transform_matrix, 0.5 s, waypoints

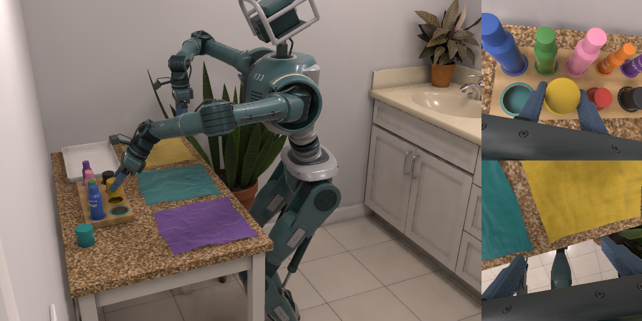R 365 -176 160, 0 0 -100, 11 -99 0, 110. L 611 177 82, 62 1 -79, 0 -100 -1, 43. Base. Camera 478 1645 785, -17 -90 -40, -98 19 -1
right matrix: 0.994 0.110 0.001 0.365 0.110 -0.994 0.000 -0.176 0.001 0.000 -1.000 0.160; gripper: 0.110
left matrix: 0.786 0.003 0.618 0.611 -0.004 -1.000 0.010 0.177 0.618 -0.010 -0.786 0.082; gripper: 0.043
base: 0.000 0.000 0.000

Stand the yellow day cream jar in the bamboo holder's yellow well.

left matrix: 0.786 0.001 0.619 0.611 -0.005 -1.000 0.008 0.175 0.619 -0.009 -0.786 0.065; gripper: 0.040
